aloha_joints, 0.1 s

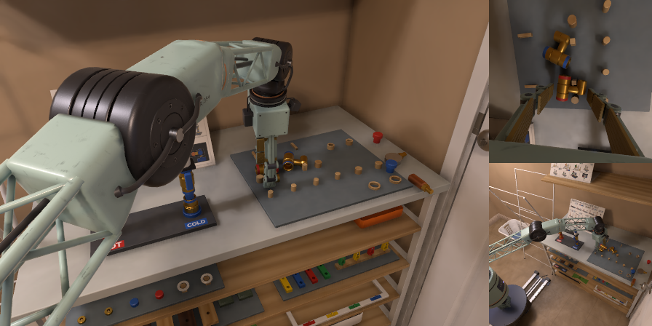R joints 0 69 34 5 68 -124, 1170 39 44, 14 9 -99, -83 -53 -17, 90. Torso joints 11. Base. Camera 386 -260 623, 75 35 -55, 40 -92 -4
[-0.008, 1.213, 0.596, 0.095, 1.190, -2.164, 0.51, 0.011, 0.000, 0.000, 0.000]

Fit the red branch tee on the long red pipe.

[-0.008, 1.214, 0.594, 0.095, 1.192, -2.164, 0.35, 0.011, 0.000, 0.000, 0.000]
